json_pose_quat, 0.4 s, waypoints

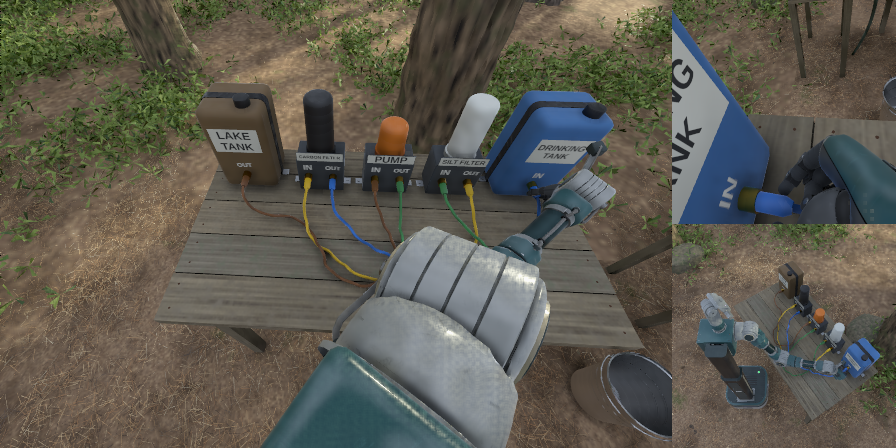R -64 -806 872, 58 -43 -69, -80 -47 -37, 12, tips 9 29 123, 15 69 125, 7 44 66, -10 42 58, -22 41 53. Base. Head -53 56. Camera 92 -63 1460, 34 -44 -83, -80 -60 0
{"arm": {"position": [-0.064, -0.806, 0.872], "rotation": [0.019, 0.763, -0.514, 0.392], "gripper": 0.012, "thumb": [0.009, 0.029, 0.123], "index": [0.015, 0.069, 0.125], "middle": [0.007, 0.044, 0.066], "ring": [-0.010, 0.042, 0.058], "little": [-0.022, 0.041, 0.053]}, "base": [0.000, 0.000, 0.000], "head": [-0.924, 0.976]}

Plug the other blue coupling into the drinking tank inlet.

{"arm": {"position": [-0.068, -0.800, 0.890], "rotation": [0.019, 0.763, -0.514, 0.391], "gripper": 0.030, "thumb": [0.015, 0.014, 0.124], "index": [0.015, 0.079, 0.125], "middle": [0.007, 0.043, 0.074], "ring": [-0.010, 0.041, 0.064], "little": [-0.022, 0.040, 0.058]}, "base": [0.000, 0.000, -0.001]}
